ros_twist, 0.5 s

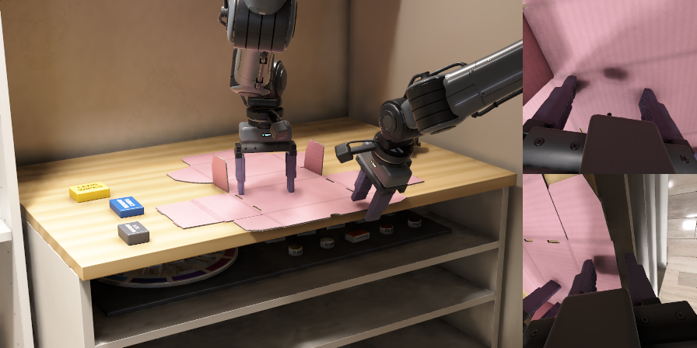R 280 -61 10, 50 -2 -87, -87 3 -50, 40. L 456 47 15, 0 0 -100, -40 -92 0, 84. Base. Camera -918 840 527, 83 -47 -29, -50 -87 -1

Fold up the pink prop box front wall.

right_twist: {linear: {x: 0.028, y: -0.001, z: 0.044}, angular: {x: 0.01, y: 0.13, z: 0.00}}
right_gripper: {position: 0.040}
left_twist: {linear: {x: -0.006, y: 0.002, z: -0.007}, angular: {x: 0.00, y: 0.00, z: 0.00}}
left_gripper: {position: 0.084}
cmd_vel: {linear: {x: 0.000, y: 0.000}, angular: {z: 0.000}}
